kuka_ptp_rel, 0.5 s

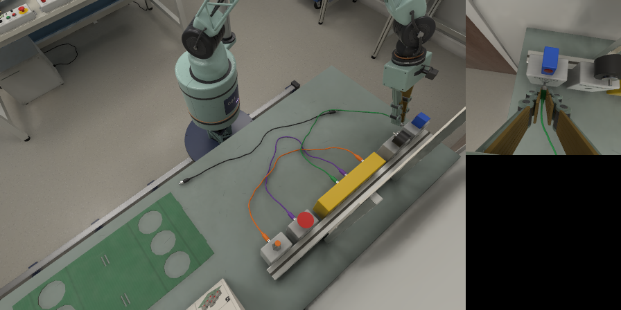R joints -10 31 110 -26 23 51, 831 90 75, 33 -11 -94, -32 -95 0, 12. Torso joints 32. Base. Camera 703 -707 953, -31 35 -88, 84 54 -8

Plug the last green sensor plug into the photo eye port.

PTP_REL {A1 0.49, A2 0.75, A3 -1.55, A4 1.15, A5 0.62, A6 -1.65}
GRIP(0.0)
